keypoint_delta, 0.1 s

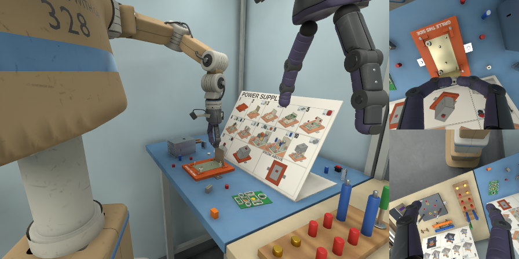R 142 41 244, 0 100 0, -6 0 100, 126, tips 0 -74 146, 0 74 147. L 65 273 732, 0 100 -1, -20 1 98, 6, tips 0 12 129, 0 -11 130. Base. Camera 350, -1 27 96, 100 3 0

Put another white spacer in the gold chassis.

R500500499 L500519505502500495499501508t500496498i500506497 B500500500
